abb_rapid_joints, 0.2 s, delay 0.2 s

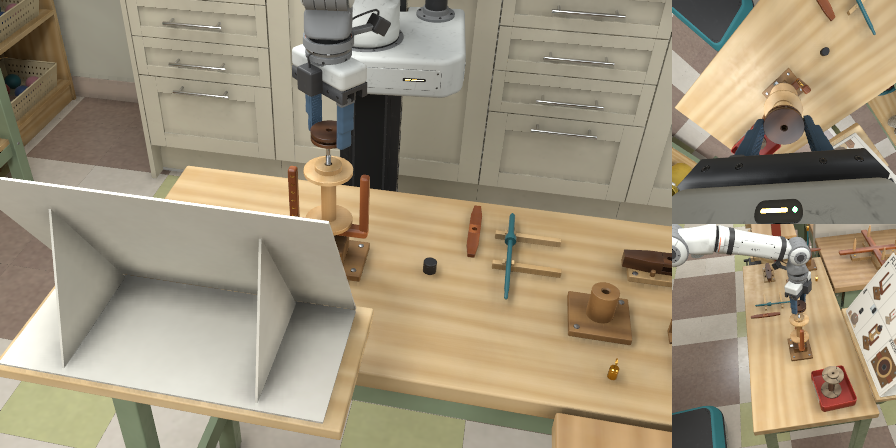R joints 0 39 72 0 70 -137, 700 2 248, 0 0 -100, 67 74 0, 55. Torso joints 525. Camera 1668 135 830, -79 -10 -61, -12 99 0
MoveAbsJ [-0.2,38.6,71.6,-0.1,69.9,-137.3], vmax, fine, tool0;
g_MoveTo 55.0;
Set_torso [524.7];

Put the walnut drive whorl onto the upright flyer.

MoveAbsJ [-0.2,38.6,72.1,-0.3,69.0,-138.6], vmax, fine, tool0;
g_MoveTo 45.2;
